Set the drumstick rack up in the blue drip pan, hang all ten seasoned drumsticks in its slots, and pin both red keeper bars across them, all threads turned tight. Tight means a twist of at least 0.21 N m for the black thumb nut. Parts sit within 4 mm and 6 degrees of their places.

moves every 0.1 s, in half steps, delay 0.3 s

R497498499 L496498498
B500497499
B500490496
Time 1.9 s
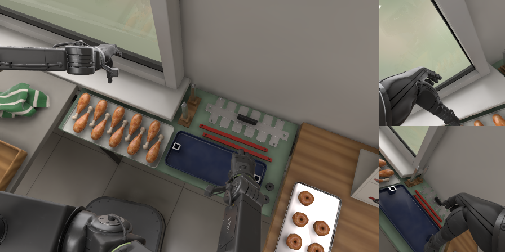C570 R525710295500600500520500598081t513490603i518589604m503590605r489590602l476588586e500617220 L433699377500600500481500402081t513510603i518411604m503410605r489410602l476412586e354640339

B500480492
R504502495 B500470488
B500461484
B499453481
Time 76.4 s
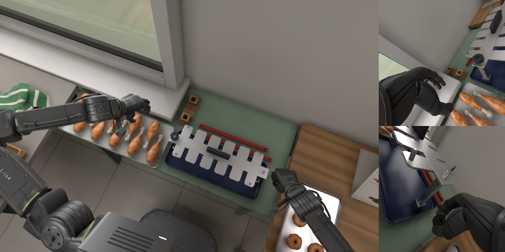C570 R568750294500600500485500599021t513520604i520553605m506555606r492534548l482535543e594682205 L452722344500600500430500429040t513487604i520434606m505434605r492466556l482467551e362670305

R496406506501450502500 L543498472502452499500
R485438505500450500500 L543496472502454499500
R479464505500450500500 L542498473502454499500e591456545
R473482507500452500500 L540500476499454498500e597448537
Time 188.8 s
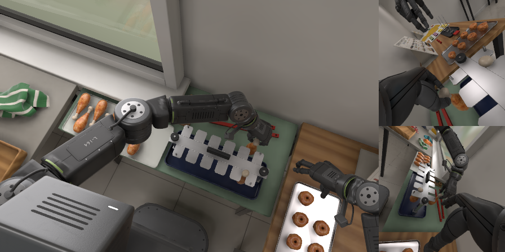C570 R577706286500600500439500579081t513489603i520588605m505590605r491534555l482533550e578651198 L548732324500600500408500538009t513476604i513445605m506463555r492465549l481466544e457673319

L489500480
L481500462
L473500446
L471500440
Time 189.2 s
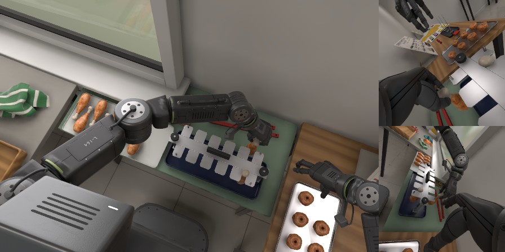C570 R577706286500600500439500579081t513489603i520588605m505590605r491534555l482533550e578651198 L548732324500600500408500538009t513476604i513445605m506463555r492465549l481466544e457673319

L475500445e477510512
L480502452
L487502468
hold
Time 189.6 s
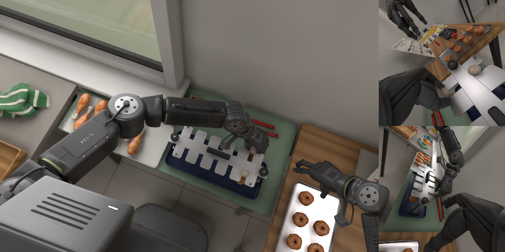C570 R577706286499600500439500579081t513489603i520588605m505590605r491534555l482533550e578651198 L545733317500600500408500538009t513476605i513446605m506463555r492465549l481466544e452673323

hold
hold
hold
hold
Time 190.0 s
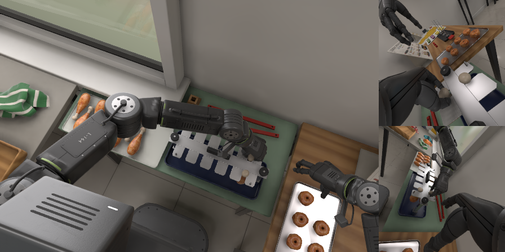C570 R577706286499600500439500579081t513489603i520588605m505590605r491534555l482533550e578650198 L543733311500600500408500538009t513476605i513445605m506463555r492465549l481466544e449674324

Lt500493499i501506499
Lt500497499i500503499
Lt500501500i500500499
Li500499500
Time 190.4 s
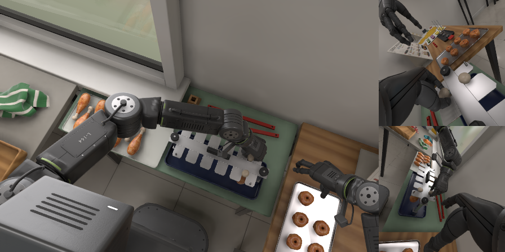C570 R577706286500600500439500579081t513489603i520588605m505590605r491534555l482533550e578650198 L543733311500600500408500538009t513476605i513445605m506463555r492465549l481466544e449674324

Lt500502500i500498500
Lt500502500i500498500
Lt500504500i500497500
hold
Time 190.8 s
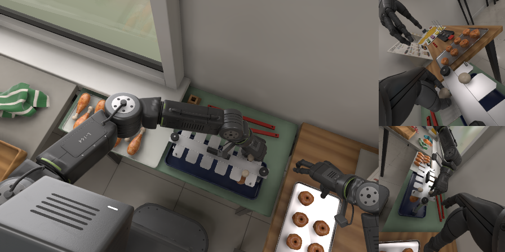C570 R577706286500600500439500579081t513489603i520588605m505590605r491534555l482533550e578650198 L543733311500600500408500538011t513477605i512443605m506463555r492465549l481466544e449674324

Lt500503500m500500503r500500502l500501503
Lm500500505r500500503
L497496499m500500505r500500503
L496472499m500500504r500500503l501500501
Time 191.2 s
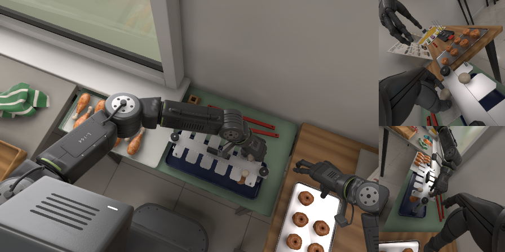C570 R577706286500600500439500579081t513489603i520588605m505590605r491534555l482533550e578650198 L543733311500600500408500538016t513481605i512440605m506463555r492465549l481466544e449674324

L490440501l501500501
L458432514501500502500l501500501
L419448529501500504500m500500501r500500501l500500501
L386472542501500504500r500500501l500500501e399476557
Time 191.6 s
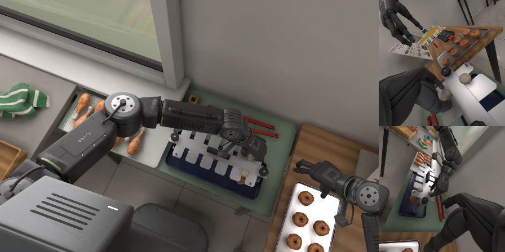C570 R577706286500600500439500579081t513489603i520588605m505590605r491534555l482533550e578650198 L543731311500600500408500538018t513482605i512440605m506463561r492465553l482467547e449674324

L367488549502500506500l500500501
L361496551502502506500r500501501l500500501
L359500551501502508500l500500501
L361500551501502508500
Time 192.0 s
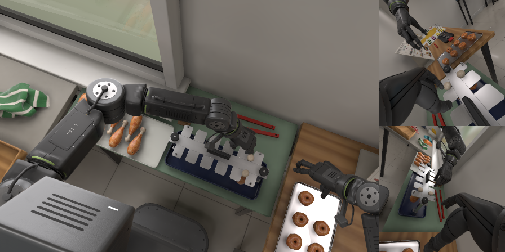C570 R577706286499600500439500579081t513489603i520588605m505590605r491534555l482533550e578650198 L530723316499600501408499538018t513482605i513440605m506464562r492465554l482467548e439669332

L361500551501500508500r500501501e376488514
L361500551501500508500l501500501e378482507
L359502551501500508500
L359502551503502508500
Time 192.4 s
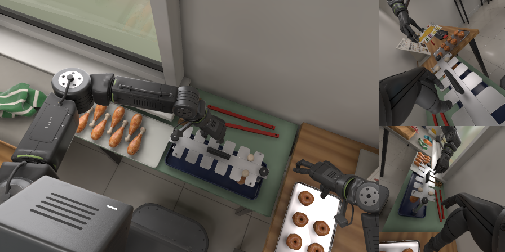C570 R577706286499600500439500579081t513489603i520588605m505590605r491534555l482533550e578651198 L508723325496600502408495539018t513482605i513440605m506464562r492466555l482467549e418667338

L361504551503502508500
L365520549503502508500
L372542545501500508500
L385572541501500510500e432514472
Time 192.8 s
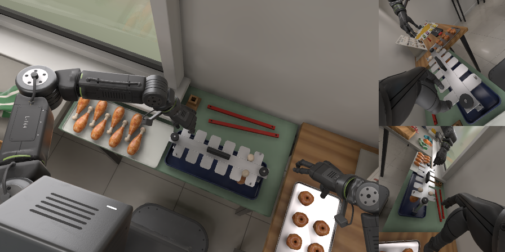C570 R577706286499600500439500579081t513489603i520588605m505590605r491534555l482533550e578651198 L485723334493600504408492539018t513482605i513440605m506464562r492467556l482467550e397664338

L402596535503500509500e454520477
L415612529504502511500
L422618526505502509500
L426612525504500507500
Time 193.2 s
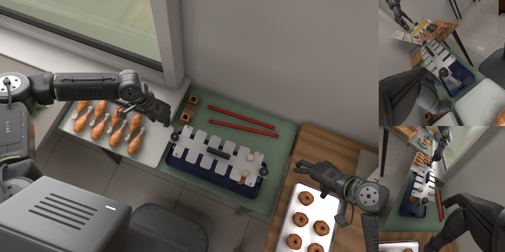C570 R577705286500600500439500579081t513489603i520588605m505590605r491534555l482533550e578651198 L464731341488599505409488539018t513482605i513440605m506464562r492467556l483467550e381665334

L432602523504500505500
L450572515
L471538508
hold
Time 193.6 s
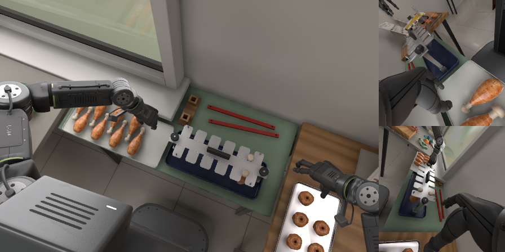C570 R577706286500600500439500579081t513489603i520588605m505590605r491534555l482533550e578651198 L453748345484599507410483539018t513482605i513440605m506464562r492467556l483467550e377670330

hold
hold
hold
hold
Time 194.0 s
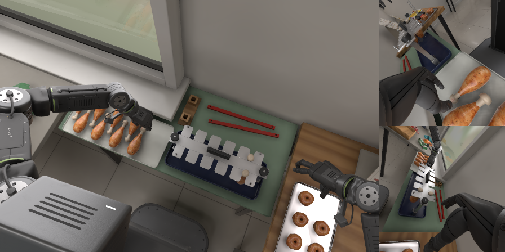C570 R577705286500600500439500579081t513489603i520588605m505590605r491534555l482533550e578651198 L447757348483598507410481539018t513482605i513440605m506464562r492467556l483467550e375674329

hold
hold
L502500499
hold
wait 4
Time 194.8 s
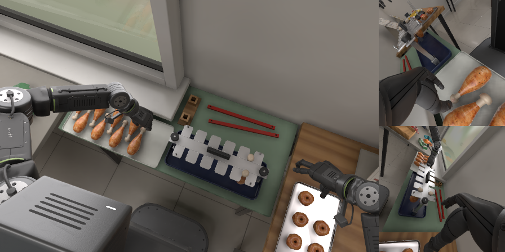C570 R577706286500600500439500579081t513489603i520588605m505590605r491534555l482533550e578651198 L447757348483598508410481539018t513482605i513440605m506464562r492467556l483467550e376674329

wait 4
L497520497
L497540497500498500500
L497552497
L497548497e519520500
L497542497
L497534499
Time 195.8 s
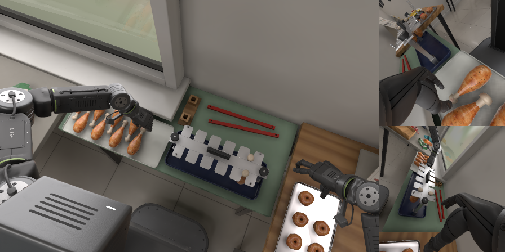C570 R577706286500600500439500579081t513489603i520588605m505590605r491534555l482533550e578651198 L447760348483598507410481539018t513482605i513440605m506464562r492467556l483467550e377675329

L497524499
hold
hold
Li500499500
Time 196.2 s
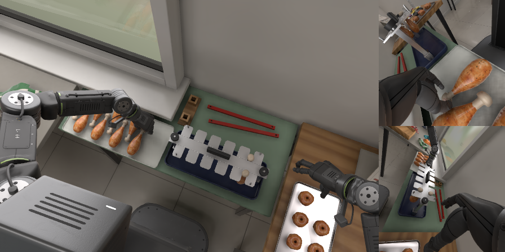C570 R577706286500600500439500579081t513489603i520588605m505590605r491534555l482533550e578651198 L447767347483598507410481538018t513482605i513440605m506464562r492467556l483467550e379679328

hold
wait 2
Lt500494500i500503501
hold
Li500504500
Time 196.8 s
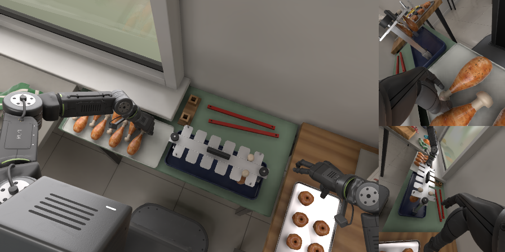C570 R577706286500600500439500579081t513489603i520588605m505590605r491534555l482533550e578651198 L447769347483598507409481538018t513482605i513440605m506463562r492467556l483467550e380680328

Lt500495500i500507500
Lt500500499
Lt500496499i500505499
Lt501492497i501507497m500500498r500500498l500500498
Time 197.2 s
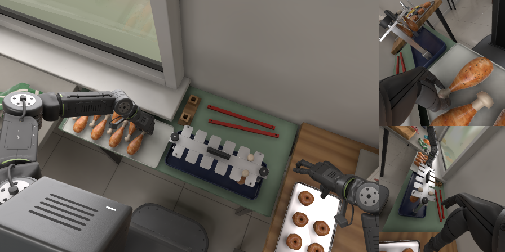C570 R577706286500600500439500579081t513489603i520588605m505590605r491534555l482533550e578651198 L447769347483598507409481538011t513477605i513443606m506463562r492467556l483467550e380680328

Lt501491498m500500497
Lt501491498i501506498r500500497l500500498
Lt500494499i501505499m500500497l500500498
Lr500500498l500500498
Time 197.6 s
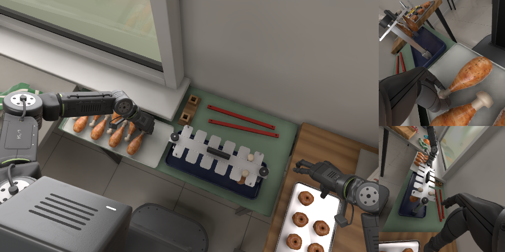C570 R577706286500600500439500579081t513489603i520588605m505590605r491534555l482533550e578651198 L447769347483598507410481538010t513477604i513445605m506463561r492467555l482467549e380680328

Lr500499498
Ll500499499
hold
hold
hold
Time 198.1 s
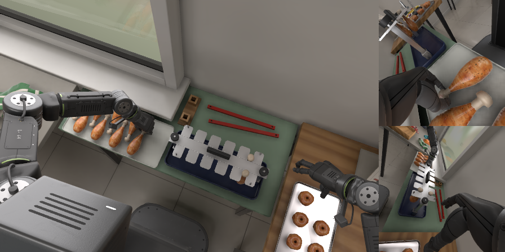C570 R577706286500600500439500579081t513489603i520588605m505590605r491534555l482533550e578651198 L447769347483598507410481538010t513476604i513445605m506463557r492466551l482467546e380680328

L497474499494500489500
L495446497490500478500
L490416489489500472500
L483400474489500472500
L477396455491500480500
L473396439t501493499i501506499
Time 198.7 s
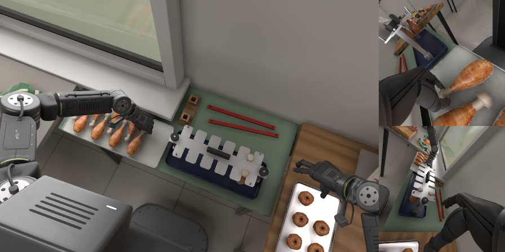C570 R577706286499600500439500579081t513489603i520588605m505590605r491534555l482533550e578651198 L447766347487599505409486539010t513476604i513445605m506463557r492466551l482466546e377679327

L480400429i501507499m500500499r500499499e439444474
L497404423t501492498i501508498m500500498l500500499
L532418420r500499498
L565432417m500499498l500500498
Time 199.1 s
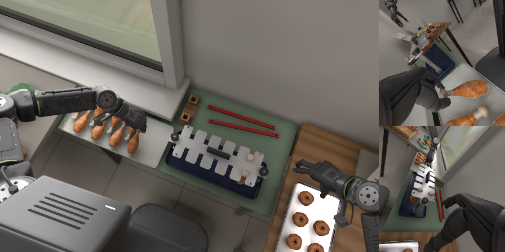C570 R577705286500600500439500579081t513489603i520588605m505590605r491534555l482533550e578651198 L445751343499600501408499539009t512476604i513445605m506463557r492466551l482466546e365672323

L590448415t501492498
L599458412
L600472409
L602484407e593530545
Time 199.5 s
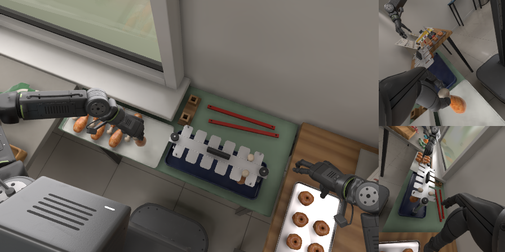C570 R577705286500600500439500579081t513489603i520588605m505590605r491534555l482533550e578651198 L448735329500600500408500539008t513475604i513445605m506463555r492465549l482466545e360666321

L608496413
L616500423
L622502436
L627504445
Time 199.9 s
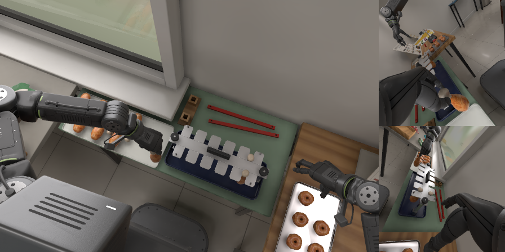C570 R577706286500600500439500579081t513489603i520588605m505590605r491534555l482533550e579651198 L465730314499600500408500539009t513475604i513445605m506462554r492465549l482466544e372670328

L628504449
L629504451
L628504449e640526489
L627504451e637520480
